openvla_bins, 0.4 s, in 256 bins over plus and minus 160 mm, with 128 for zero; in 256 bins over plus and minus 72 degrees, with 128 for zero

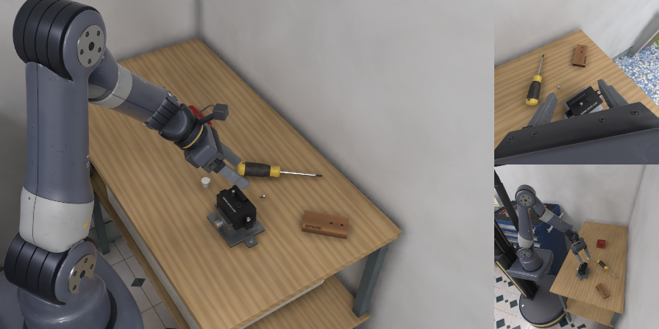R -18 14 1198, 68 54 50, 20 52 -83, 80. Base. Camera 997, 4 -71 -70

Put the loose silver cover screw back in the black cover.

154 125 166 106 111 174 161 128 128 128
